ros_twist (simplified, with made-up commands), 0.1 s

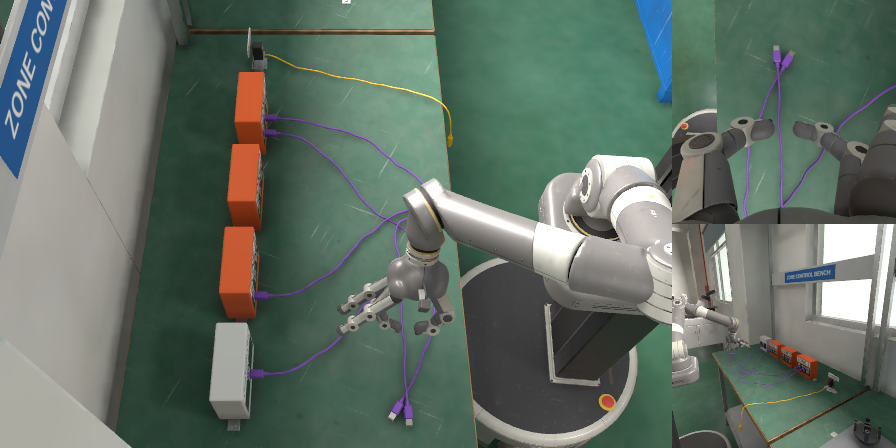R 443 270 947, 5 45 -89, 100 1 6, 22, tips 0 -24 158, 30 125 157, 0 21 160, -30 125 156. Camera 547 765 2192, 4 -50 -87, -100 -8 1

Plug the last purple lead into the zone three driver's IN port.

twist: {linear: {x: 0.004, y: 0.060, z: -0.121}, angular: {x: 0.04, y: -0.03, z: 0.28}}
gripper: {position: 0.022}
thumb: {thumb_x: 0.000, thumb_y: 0.000, thumb_z: 0.000}
index: {index_x: 0.000, index_y: 0.000, index_z: 0.000}
middle: {middle_x: 0.000, middle_y: 0.000, middle_z: 0.000}
ring: {ring_x: 0.000, ring_y: 0.000, ring_z: 0.000}
